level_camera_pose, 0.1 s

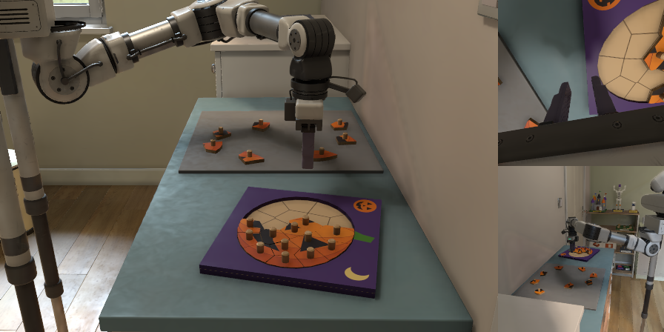R 107 366 921, 0 100 0, -11 0 -99, 32. Base. Camera 1229, 0 38 92, 100 1 0
R527592480500600500489500401032 B500500500

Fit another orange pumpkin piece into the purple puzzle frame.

R528592494500600501475501403032
